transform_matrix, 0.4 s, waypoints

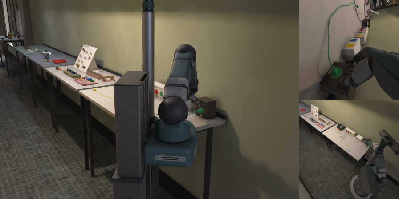R 169 738 107, 54 33 -77, -57 82 -5, 23, tips 15 20 124, 15 73 125, 7 44 74. Base. Camera 118 -1104 683, -13 95 -29, 99 13 0
matrix: -0.620 -0.568 0.542 0.169 -0.466 0.822 0.328 0.738 -0.632 -0.049 -0.774 0.107; gripper: 0.023; thumb: 0.015 0.020 0.124; index: 0.015 0.073 0.125; middle: 0.007 0.044 0.074
base: 0.000 0.000 0.000

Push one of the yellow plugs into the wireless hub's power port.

matrix: -0.899 -0.267 0.348 0.177 -0.213 0.959 0.185 0.717 -0.383 0.092 -0.919 0.122
base: 0.000 0.000 -0.001
